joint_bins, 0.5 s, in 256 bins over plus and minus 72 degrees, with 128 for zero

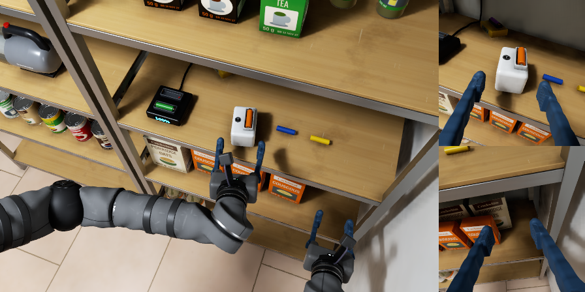R joints 46 55 -80 91 -3 -28 -87, 668 -301 778, 84 20 -50, 23 -97 0, 57. L joints 50 -6 -71 73 19 -120 -52, 665 -31 907, 83 40 -39, 44 -90 2, 82. Camera 280 -268 1722, 39 30 -87, 55 -83 -4

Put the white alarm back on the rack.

128 128 128 128 128 128 128 118 128 128 128 127 128 129 128 169
